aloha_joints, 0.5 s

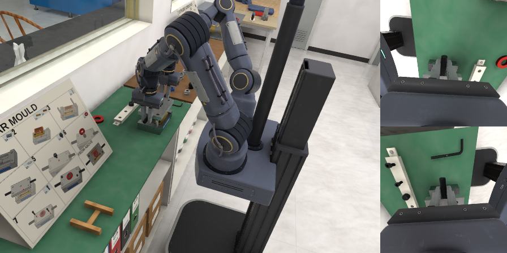R joints 21 35 49 114 -50 63 -33, 393 -124 83, 0 0 -100, -100 0 0, 15. L joints -13 30 13 112 -31 52 -43, 393 82 81, 0 -1 -100, 100 0 0, 15. Torso joints 509. Base. Camera 45 984 724, 16 -81 -56, -95 -27 13
[-0.233, 0.521, 0.219, 1.956, -0.542, 0.904, -0.749, 0.13, 0.358, 0.607, 0.859, 1.994, -0.880, 1.106, -0.569, 0.13, 0.509, 0.000, 0.000, 0.000]

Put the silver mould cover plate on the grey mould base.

[-0.213, 0.540, 0.217, 1.960, -0.539, 0.884, -0.765, 0.00, 0.342, 0.628, 0.839, 1.992, -0.896, 1.108, -0.551, 0.00, 0.510, 0.000, 0.000, 0.000]
